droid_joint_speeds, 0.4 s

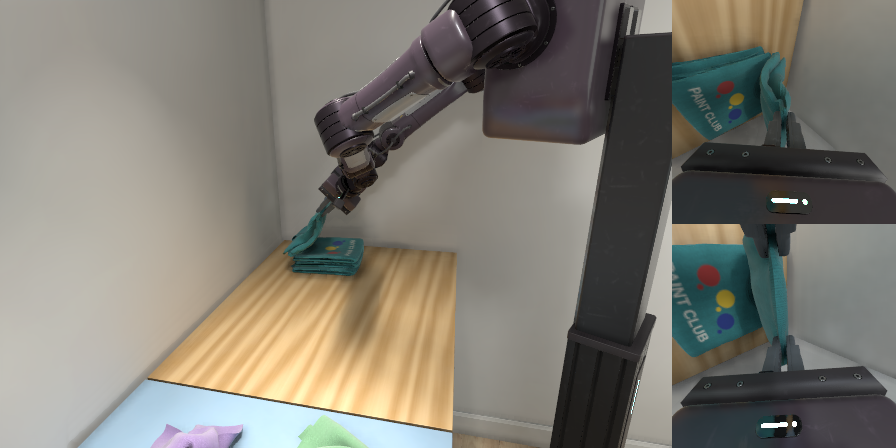R joints 77 21 -123 57 -9 -6 13, 724 -114 209, 64 29 -71, 60 39 70, 7. L joints 59 9 -94 61 -14 -51 39, 664 -17 206, 75 1 -66, 60 39 69, 7. Torso joints 941. Base. Camera -218 869 610, 64 -69 -34, -74 -67 -3

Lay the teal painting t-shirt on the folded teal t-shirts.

[-0.04, 0.05, 0.05, 0.04, -0.02, -0.02, -0.06, 0.95, -0.03, -0.01, 0.01, 0.01, -0.01, -0.01, 0.01, 0.94, 0.000, 0.000, 0.000, 0.000]
